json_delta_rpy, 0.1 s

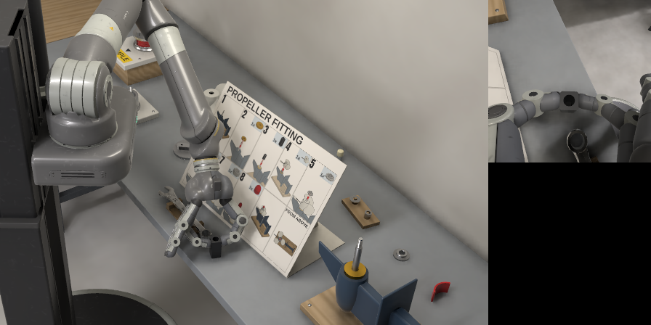R 355 -93 37, 13 -70 -71, -98 -19 0, 18, tips 0 -23 157, 30 108 170, 0 19 159, -30 106 171. Base. Camera 318 -1370 1308, 6 78 -62, 100 -3 5

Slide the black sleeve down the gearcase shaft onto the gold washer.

{"arm": {"position": {"x": 0.0, "y": 0.1, "z": 2.4}, "grip": 0.03, "index": {"index_x": 0.0, "index_y": -2.2, "index_z": 1.2}, "ring": {"ring_x": 0.0, "ring_y": -2.3, "ring_z": 1.2}}}
